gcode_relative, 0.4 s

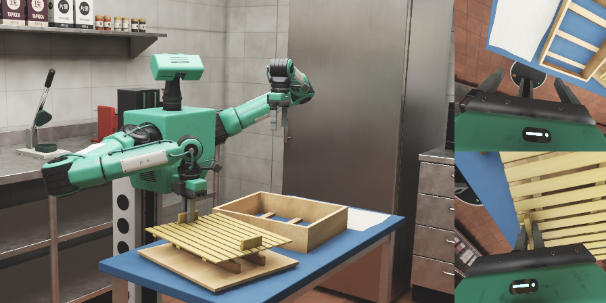R 444 -409 97, -2 1 -100, 96 -26 -2, 12. L 447 131 320, 0 1 -100, 17 -99 0, 110. Base. Camera 1431 -1716 578, -54 82 -17, 83 55 2

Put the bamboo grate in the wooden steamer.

T1 G91 G1 X1.7 Y58.9 Z42.8 A-0.1 B0.0 C3.2 S0.2
